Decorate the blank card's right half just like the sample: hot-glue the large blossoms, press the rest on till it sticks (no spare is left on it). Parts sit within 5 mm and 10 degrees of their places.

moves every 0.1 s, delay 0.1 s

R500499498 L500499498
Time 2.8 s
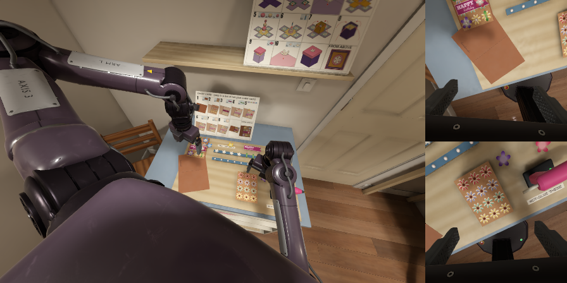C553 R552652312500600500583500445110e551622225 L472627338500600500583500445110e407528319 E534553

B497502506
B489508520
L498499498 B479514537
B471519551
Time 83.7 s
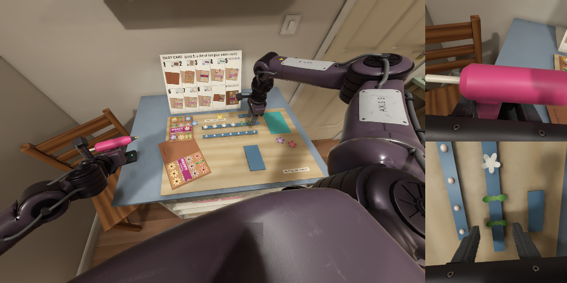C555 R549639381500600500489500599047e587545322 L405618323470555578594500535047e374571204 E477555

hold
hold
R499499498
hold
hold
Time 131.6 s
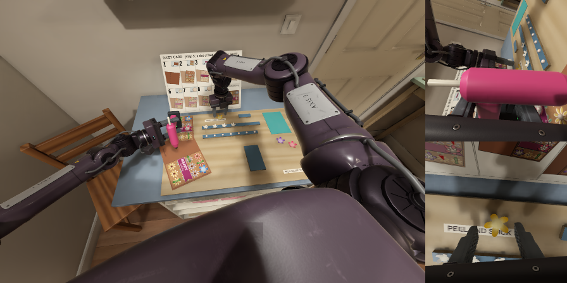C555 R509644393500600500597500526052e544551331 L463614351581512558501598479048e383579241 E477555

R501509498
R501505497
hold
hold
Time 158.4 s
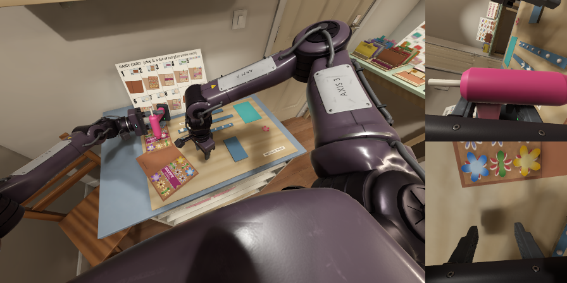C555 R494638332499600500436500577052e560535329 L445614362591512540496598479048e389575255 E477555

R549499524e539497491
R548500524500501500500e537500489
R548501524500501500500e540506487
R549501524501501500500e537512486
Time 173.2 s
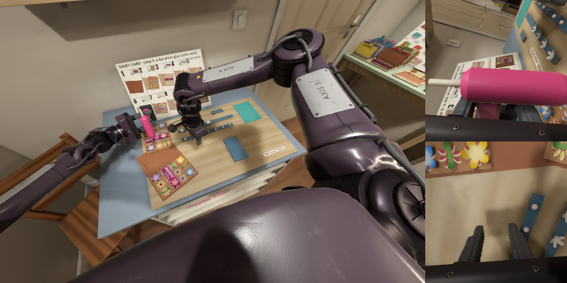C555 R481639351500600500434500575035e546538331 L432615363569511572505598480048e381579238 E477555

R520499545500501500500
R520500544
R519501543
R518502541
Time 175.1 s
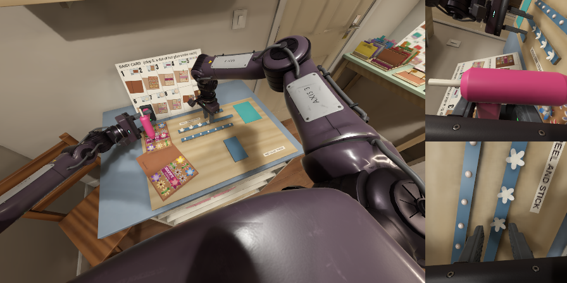C555 R494640382500600500435500576035e542542331 L432615363569511572505598480048e381579238 E477555

R500513500501500500500
R501510499
R501505498
hold
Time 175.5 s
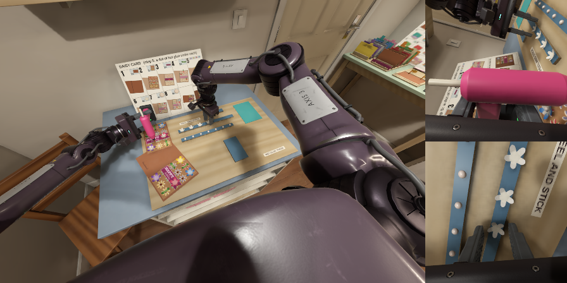C555 R493645382500600500435500576035e540545331 L432615363569511572505598480048e381579238 E477555

hold
R501500498500500500487
hold
R502499499
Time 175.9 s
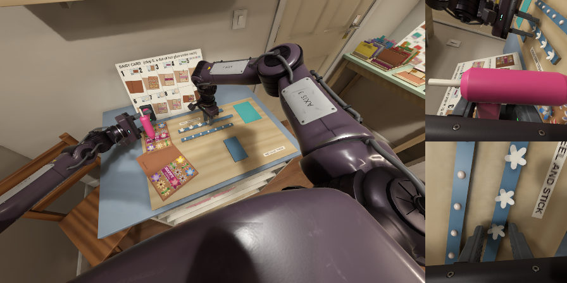C555 R493645382500600500435500576035e540545331 L432615363569511572505598480048e381579238 E477555

hold
R501499499
hold
R501499498500500500496
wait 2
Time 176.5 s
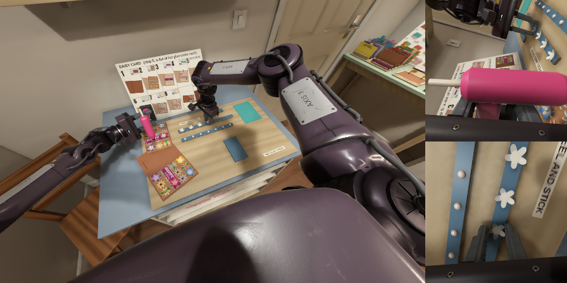C555 R493645382500600500435500576024e540545331 L432615363569511572505598480048e381579238 E477555

R501493499
R500488496500501501500
R493488483500505501500
R486492470500509500500
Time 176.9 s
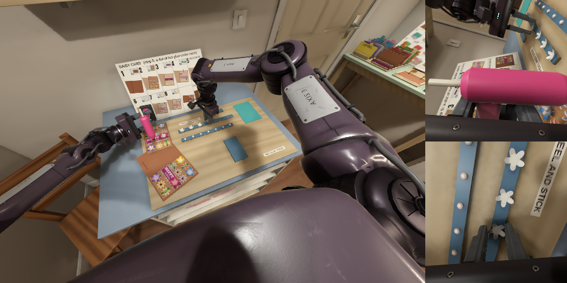C555 R492642379499600500437499578024e543543331 L432615363569511572505598480048e381579238 E477555

R481494461500511499500
R478494458500512500500
R477495457499513500500
R478496457499513500500
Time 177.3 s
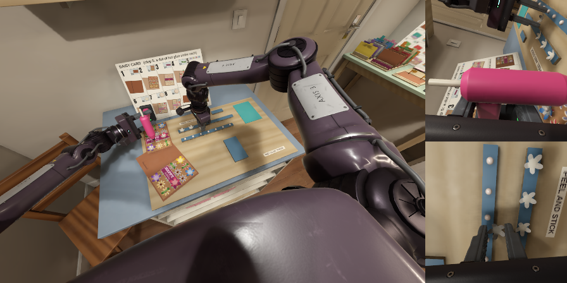C555 R483640364500600501450499587024e545542331 L432615363569511572505598480048e381579238 E477555

R478497457499513500500
R478499456500513501500e485498498
R478500456500512500500e483497498 Le501498505
R478500457499512500500e482503498
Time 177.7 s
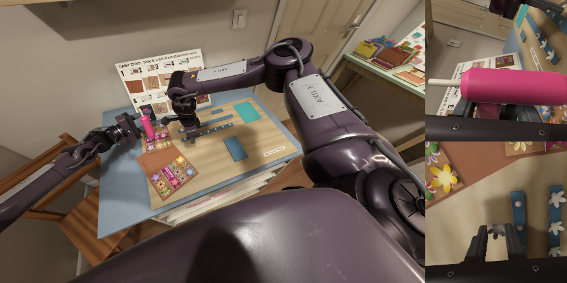C555 R472639343500600500471500596024e540542331 L432614363569511572506598480048e381578239 E477555

R478501458499513501500e480502497
R480503460500512500500e476498495
R484501469500509500500
R490501479500506500500
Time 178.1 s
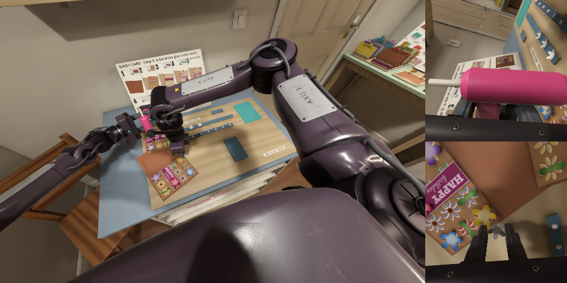C555 R464640328500600500486500599024e533542329 L432614363569511572505598480048e381578239 E477555

R496501489
R500500496500501501500
hold
R501499500
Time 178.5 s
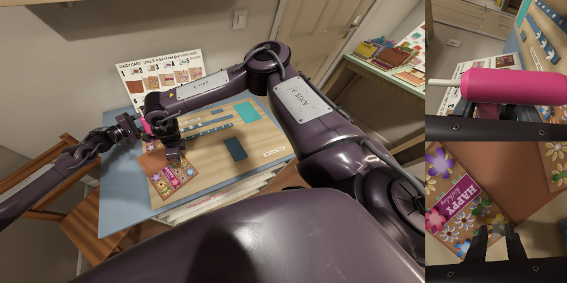C555 R462640324500600500491500600024e530543329 L432615363569511572505598480048e381578239 E477555

R501500500
R502505500
R502510500500499500500
R502510500
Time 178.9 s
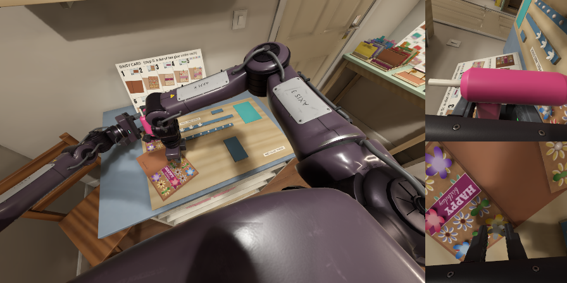C555 R462643324500600500490500599024e530544329 L432615363569511572505598480048e381578239 E477555

R502507500500500500510
R502504499500500500505
R501501499
hold
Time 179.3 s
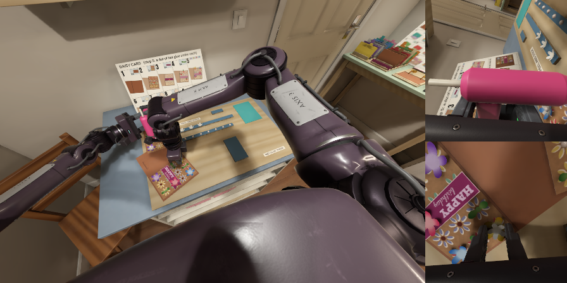C555 R462645324500600500490500599024e530546329 L432615363569511572505598480048e381578239 E477555

hold
hold
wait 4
R502499500
hold
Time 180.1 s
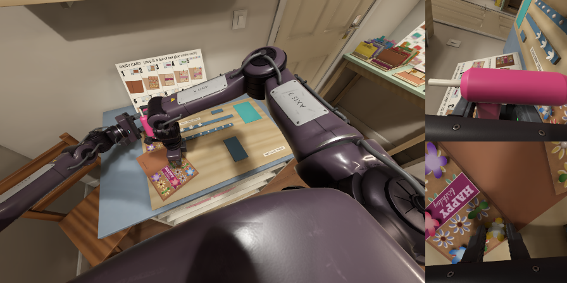C555 R462645324500600500490500599029e530546329 L432615363569511572505598480048e381578239 E477555

R501499500
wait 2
R502496499
R502494499500500500471
R501495500
